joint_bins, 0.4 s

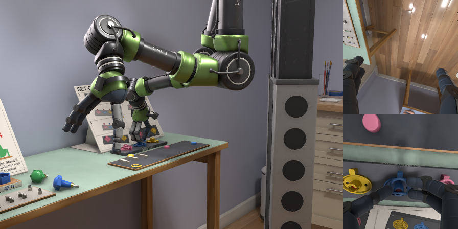R joints 17 5 72 -40 -81 -79, 431 -402 855, 0 0 -100, 35 94 0, 22, tips 0 -22 129, 12 17 131, -12 18 131. L joints 29 -8 119 -35 -111 -63, 368 447 1057, 31 17 -93, -86 47 -20, 126, tips 0 75 145, 12 -74 147, -12 -74 147. Torso joints 827. Base. Camera 68 1386 1264, 13 -98 -16, -99 -13 0

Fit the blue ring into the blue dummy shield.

128 130 122 127 132 131 15 128 128 128 128 128 128 128 128 128 128 128 128 128 128 128 255 128 128 128 128 128 128 128 128 128 128 128 128 128
